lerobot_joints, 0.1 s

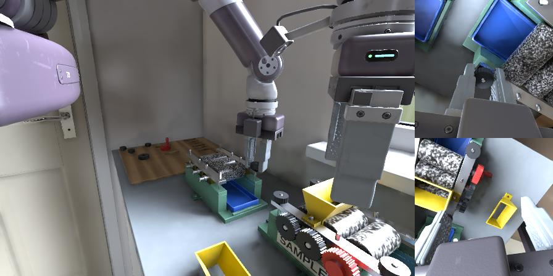R joints 19 23 30 101 1 25 35, 401 -303 211, 0 0 -100, -81 -58 0, 94. L joints -30 68 8 67 0 38 -126, 496 -63 102, -1 1 -100, -40 91 1, 24. Torso joints 888. Base. Camera 177 -414 304, 45 85 -28, 88 -47 0
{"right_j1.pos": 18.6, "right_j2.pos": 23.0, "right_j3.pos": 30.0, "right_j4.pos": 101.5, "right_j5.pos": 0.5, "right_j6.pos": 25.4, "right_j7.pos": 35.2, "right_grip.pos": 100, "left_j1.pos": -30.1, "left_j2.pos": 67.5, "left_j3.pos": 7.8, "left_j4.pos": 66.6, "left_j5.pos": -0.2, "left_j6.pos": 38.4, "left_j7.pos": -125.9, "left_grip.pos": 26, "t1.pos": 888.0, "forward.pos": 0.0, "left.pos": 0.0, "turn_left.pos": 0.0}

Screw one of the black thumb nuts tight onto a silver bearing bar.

{"right_j1.pos": 18.6, "right_j2.pos": 23.1, "right_j3.pos": 30.0, "right_j4.pos": 101.5, "right_j5.pos": 0.5, "right_j6.pos": 25.4, "right_j7.pos": 35.1, "right_grip.pos": 100, "left_j1.pos": -30.2, "left_j2.pos": 67.3, "left_j3.pos": 8.1, "left_j4.pos": 66.3, "left_j5.pos": -0.5, "left_j6.pos": 38.6, "left_j7.pos": -150.1, "left_grip.pos": 14, "t1.pos": 888.0, "forward.pos": 0.1, "left.pos": 0.1, "turn_left.pos": 0.0}
